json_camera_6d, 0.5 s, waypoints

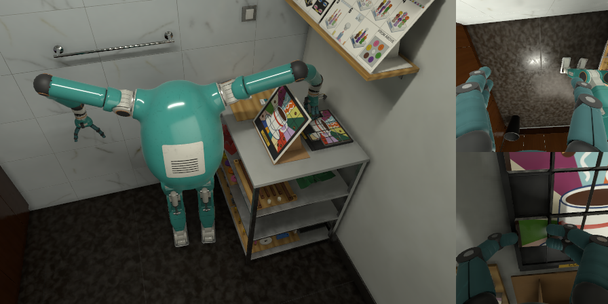R 466 -206 1908, 2 73 68, 28 65 -71, 41, tips 0 -30 130, 12 28 131, -12 28 131. L -775 -84 1870, -1 69 72, 99 -10 11, 126, tips 0 75 145, 12 -74 147, -12 -74 147. Base. Camera 2109, 1 -69 -72
{"right": {"position": [0.466, -0.206, 1.908], "rotation": [0.959, -0.207, 0.193, 0.282, 0.647, -0.709], "gripper": 0.041, "thumb": [0.000, -0.030, 0.130], "index": [0.012, 0.028, 0.131], "middle": [-0.012, 0.028, 0.131]}, "left": {"position": [-0.775, -0.084, 1.870], "rotation": [-0.150, -0.715, 0.683, 0.989, -0.103, 0.109], "gripper": 0.126, "thumb": [0.000, 0.075, 0.145], "index": [0.012, -0.074, 0.147], "middle": [-0.012, -0.074, 0.147]}, "base": [0.000, 0.000, 0.000]}

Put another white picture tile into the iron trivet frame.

{"right": {"position": [0.466, -0.208, 1.906], "rotation": [0.959, -0.207, 0.192, 0.282, 0.647, -0.709], "gripper": 0.047, "thumb": [0.000, -0.034, 0.130], "index": [0.012, 0.031, 0.130], "middle": [-0.012, 0.031, 0.131]}, "left": {"position": [-0.775, -0.084, 1.870], "rotation": [-0.150, -0.715, 0.683, 0.989, -0.103, 0.109], "gripper": 0.126, "thumb": [0.000, 0.075, 0.145], "index": [0.012, -0.074, 0.147], "middle": [-0.012, -0.074, 0.147]}, "base": [0.000, 0.000, 0.000]}
